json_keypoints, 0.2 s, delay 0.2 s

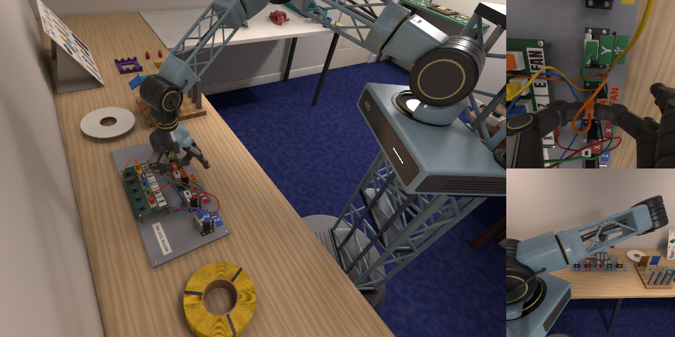R 730 -55 74, -5 0 -100, -89 -45 5, 7, tips 0 -19 158, 30 97 175, 0 12 160, -30 97 175. Base. Camera 601 589 762, -14 -68 -72, -99 7 12
{"arm": {"points": [736.1, -54.4, 194.0, 742.2, -48.6, 73.5, 717.7, -60.8, 74.8], "thumb": [0.0, -18.9, 157.8], "index": [30.3, 97.1, 174.8], "middle": [0.0, 11.9, 159.9], "ring": [-30.3, 97.5, 175.1]}, "base": [0.0, 0.0, 0.000]}

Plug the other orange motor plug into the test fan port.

{"arm": {"points": [736.0, -52.9, 193.8, 738.7, -48.8, 73.4, 720.9, -57.8, 74.4], "thumb": [0.0, -15.2, 156.1], "index": [30.3, 97.2, 174.7], "middle": [0.0, 5.9, 156.6], "ring": [-30.3, 98.0, 174.3]}}
